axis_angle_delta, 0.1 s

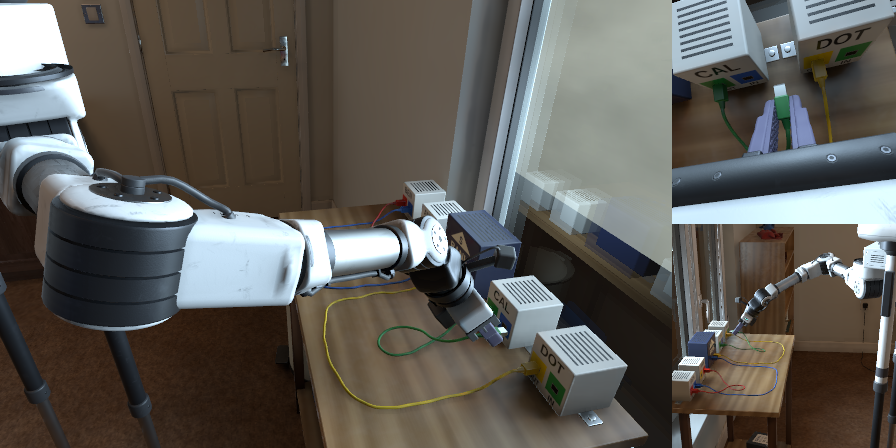R 858 88 71, 57 23 -79, 37 -93 -1, 14. Base. Camera 714 -459 538, -16 87 -47, 98 18 0

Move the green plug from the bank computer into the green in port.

position: 1.7 -2.8 -0.5; rotation: -0.60 -0.60 -0.53 0.1; gripper: 0.0
